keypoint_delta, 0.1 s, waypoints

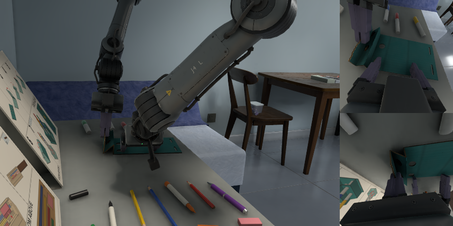R -179 321 891, 2 86 -50, 97 10 20, 2. L -71 341 855, -17 62 77, 98 0 22, 82. Base. Camera 362, 2 26 96, 100 -6 0

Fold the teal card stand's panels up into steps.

R446490488566502513557490511 L505509498501506496500505498 B500500500
